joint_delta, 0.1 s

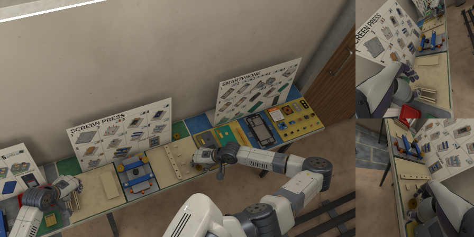R joints 36 70 -70 110 70 -31 -13, 434 -265 22, 0 0 -100, 65 76 0, 26, tips 15 18 124, 15 75 126, 7 44 74, -10 41 66, -22 39 59. L joints 26 64 -37 110 80 -57 -25, 479 265 119, 0 0 -100, -57 82 0, 26, tips 15 -26 124, 24 -68 125, 7 -67 125, -10 -41 66, -21 -39 59. Torso joints 813. Base. Camera -12 158 1404, 44 -27 -86, -40 -91 8

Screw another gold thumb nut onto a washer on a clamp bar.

R500500500500499500501495t500504500i500494500m500500500r500500500l500500500 L500500500500500500500499t500500500i500500500m500500500r500500500l500500500 B500500500
